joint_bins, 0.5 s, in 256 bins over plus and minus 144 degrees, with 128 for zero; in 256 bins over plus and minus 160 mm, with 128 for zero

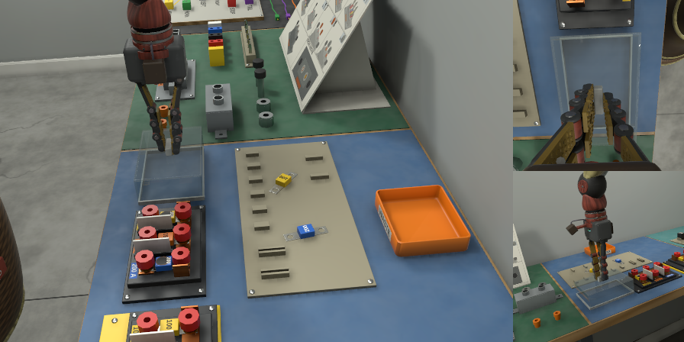R joints -36 10 40 103 0 27 114, 402 274 82, 0 -1 -100, -97 -23 1, 11. Torso joints 305. Camera 696 -511 583, -15 81 -57, 99 15 -4

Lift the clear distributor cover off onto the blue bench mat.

128 128 128 128 128 127 129 62 128
